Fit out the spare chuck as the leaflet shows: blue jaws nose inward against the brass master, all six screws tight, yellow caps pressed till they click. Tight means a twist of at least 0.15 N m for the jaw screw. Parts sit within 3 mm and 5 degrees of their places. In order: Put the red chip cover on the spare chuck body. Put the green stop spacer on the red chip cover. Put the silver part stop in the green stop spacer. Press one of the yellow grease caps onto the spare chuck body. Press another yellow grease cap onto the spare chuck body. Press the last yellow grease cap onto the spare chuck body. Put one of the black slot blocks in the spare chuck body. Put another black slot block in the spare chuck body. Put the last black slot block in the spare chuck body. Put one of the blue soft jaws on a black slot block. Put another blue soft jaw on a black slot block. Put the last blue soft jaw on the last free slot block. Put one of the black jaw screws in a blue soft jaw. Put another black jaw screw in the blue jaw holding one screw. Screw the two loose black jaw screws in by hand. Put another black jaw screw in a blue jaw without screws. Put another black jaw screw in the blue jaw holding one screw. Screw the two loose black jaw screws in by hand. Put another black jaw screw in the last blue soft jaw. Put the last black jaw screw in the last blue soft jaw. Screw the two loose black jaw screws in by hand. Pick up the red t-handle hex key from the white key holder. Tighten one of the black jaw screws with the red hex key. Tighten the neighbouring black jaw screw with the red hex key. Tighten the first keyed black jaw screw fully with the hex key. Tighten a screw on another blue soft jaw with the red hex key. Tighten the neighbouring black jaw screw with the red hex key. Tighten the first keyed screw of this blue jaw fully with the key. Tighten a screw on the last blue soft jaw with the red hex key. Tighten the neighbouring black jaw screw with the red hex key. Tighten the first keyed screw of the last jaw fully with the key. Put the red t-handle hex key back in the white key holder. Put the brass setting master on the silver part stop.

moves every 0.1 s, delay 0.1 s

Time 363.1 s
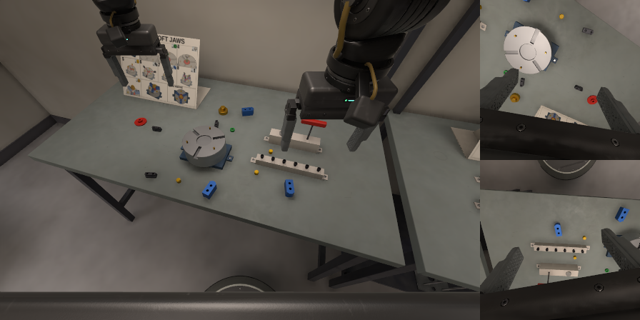C553 R532568310500600500400500500110e594497309 L437573370500600500400500500110e408502315 E500552

hold
R500497500 L500497500
R500491500e500491500 L500490500e500491500
R500482499e500482500 L500482500e500482500
R500476499e500477499 L500476499e501477500
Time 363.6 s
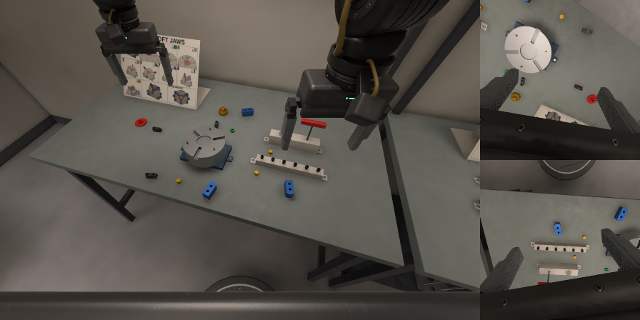C553 R532567310500600500400500500110e594497309 L437572370500600500400500500110e408501315 E500552

R500474499e500477498 L500474499e502477499
R500477500e500478499 L500476500e501478499
R500479500e500479500 L500479500e500479500
R500482500e500481501 L500483500e499481501
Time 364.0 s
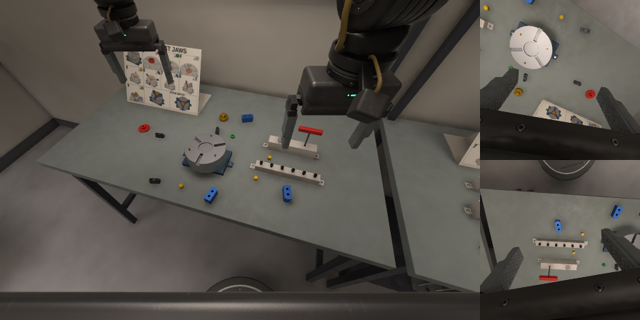C553 R532566310500600500400500500110e594496308 L437571370500600500400500500110e409501315 E500552

R500487500e500484503 L500487500e497484501
R500495500
hold
hold
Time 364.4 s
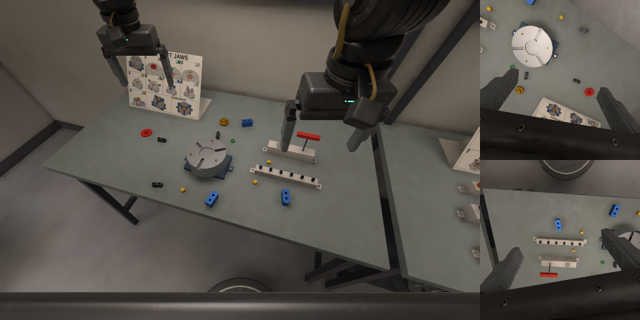C553 R532568310500600500400500500110e594498309 L437573370500600500400500500110e408502316 E500552

hold
hold
B500500502
B500500508
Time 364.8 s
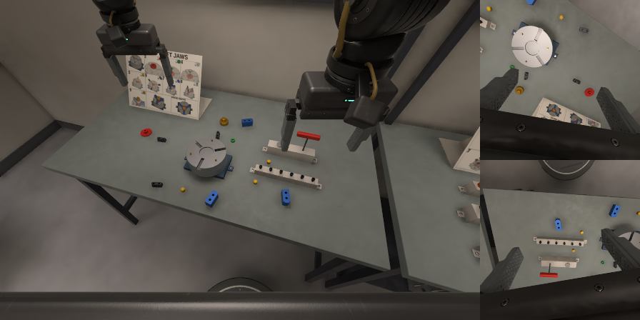C553 R532568310500600500400500500110e594497309 L437573370500600500400500500110e408502315 E500552

L500500500 B500500519
B500500531
L497500500 B500500541
R497499500 B500500550
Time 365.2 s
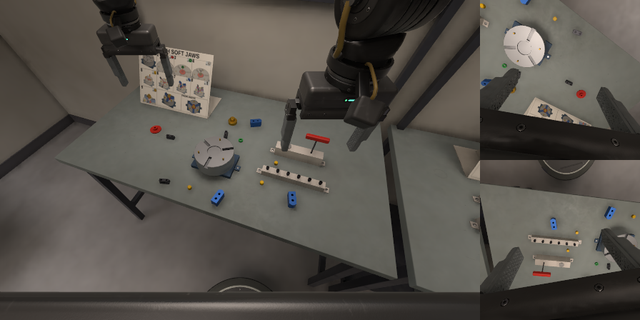C553 R532568310500600500400500500110e593497309 L437573370500600500400500500110e408502315 E500552

L497500499 B500500559
B500500567
B500500572
R499500500 B500500576
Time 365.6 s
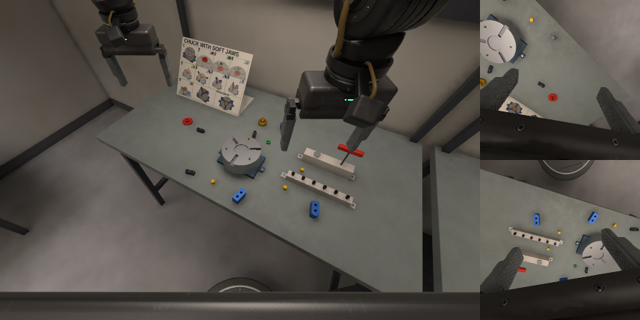C553 R532567310500600500400500500110e593497309 L436573370500600500400500500110e408502315 E500552

L499500499 B499500579
B499500582
B500500580
B500500579
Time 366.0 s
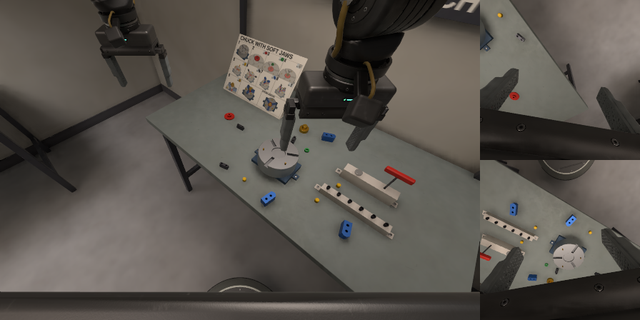C553 R532567310500600500400500500110e594497309 L436573370500600500400500500110e408502315 E500552

B500500574
B500500569
B500500562
R501500499 B500500554
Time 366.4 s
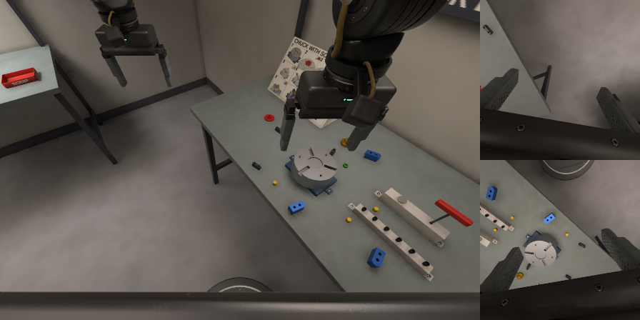C553 R532567310500600500400500500110e594497309 L436573370500600500400500500110e408502315 E500552

L501499499 B500500544
L502499500 B500500534
B500500523
L503500500 B500500512
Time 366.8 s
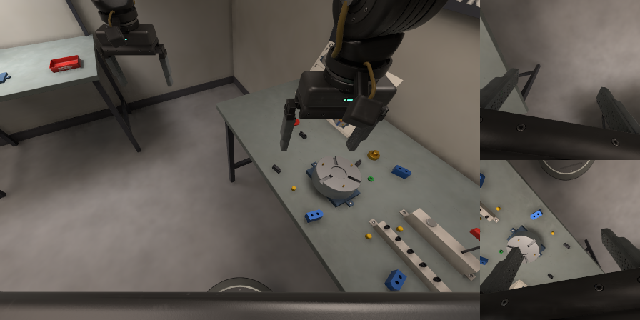C553 R532567310500600500400500500110e594497309 L436573370500600500400500500110e408502315 E500552

R503500499 L503500500 B503500504
B511500500
R501500501 B523500501
B535500502
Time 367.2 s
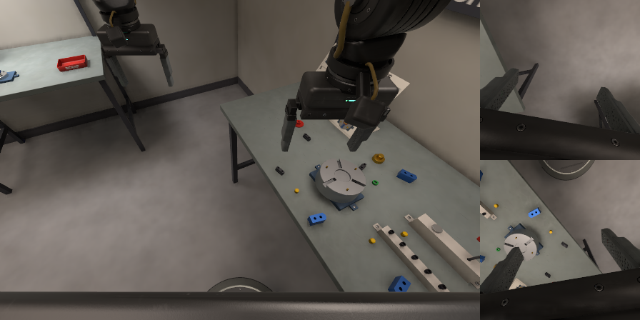C553 R532567311500600501400500500110e594498311 L437572370500600501400500500110e408502317 E500552

B545500502
L499503506 B553500503
B559500504
B563500504
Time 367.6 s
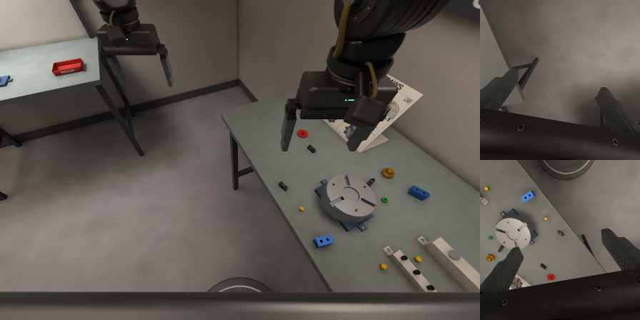C553 R532568310500600500400500500110e594497309 L437573370500600500400500500110e408502315 E500552

B565500504
B565500505
B564500505
B558500504
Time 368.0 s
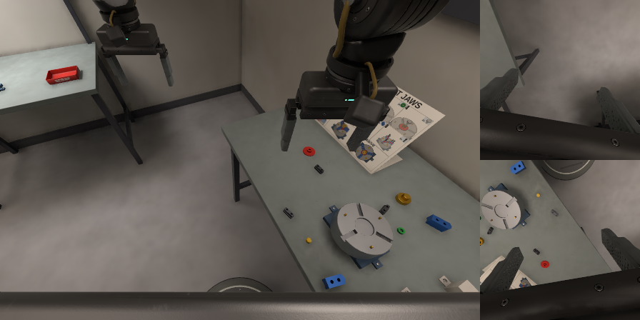C553 R532568310500600500400500500110e594497309 L437573370500600500400500500110e408502315 E500552

B551500503
B543500503
B532500502
B521500502
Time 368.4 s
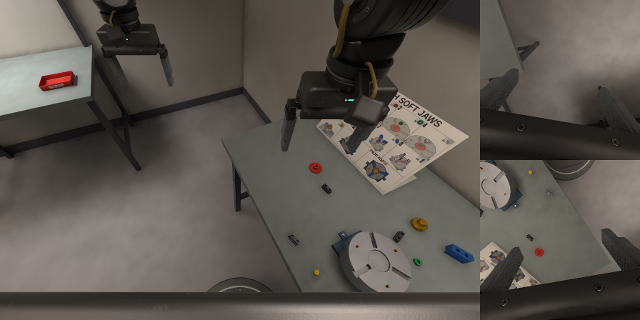C553 R532568310500600500400500500110e594497308 L437573370500600500400500500110e408502314 E500552

B509500500
B502500494
B499500484
B500500472
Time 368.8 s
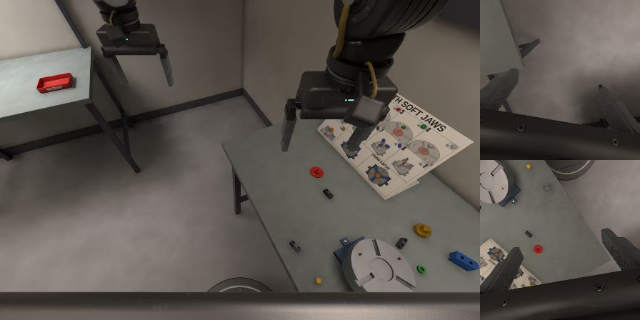C553 R532567310500600500400500500110e594497309 L437573370500600500400500500110e409502316 E500552

R503500500 L503500501 B500500460
B500500449
L503501502 B499500441
L502499499 B500500433
